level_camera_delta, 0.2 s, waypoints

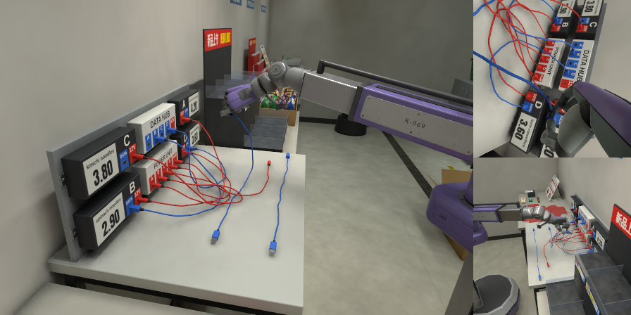R -21 295 1096, -41 61 68, -80 12 -58, 0, tips 18 35 104, 19 60 104, 7 32 70, -8 29 64, -17 31 57. Base. Camera 1354, 1 39 92, 100 -2 0

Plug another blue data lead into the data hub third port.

R464500453498482501501t501509495i502490494m500500500r500499499l501500500 B499500500
